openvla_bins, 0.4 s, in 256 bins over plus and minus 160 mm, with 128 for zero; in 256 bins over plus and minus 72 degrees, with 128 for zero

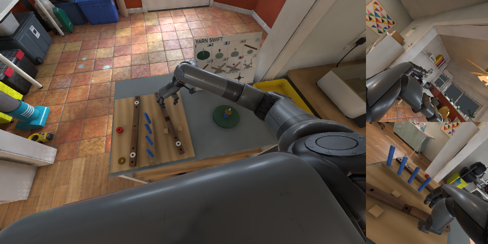R -75 -98 716, -1 48 88, -97 21 -12, 45, tips 17 17 124, 26 78 125, 6 78 124, -15 78 121. L -537 -177 102, -10 -88 47, 97 3 25, 96, tips 17 13 122, 29 -106 123, 6 -107 125, -18 -107 121. Base. Head -13 62. Camera 697, 0 -48 -88

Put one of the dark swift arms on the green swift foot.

106 142 153 128 121 116 119 128 128 128 128 128 128 128 128 128 128 128 128 128 128 128 128 128 128 255 128 128 128 128 128 128 128 128 128 128 128 128 128 128 128 128 128
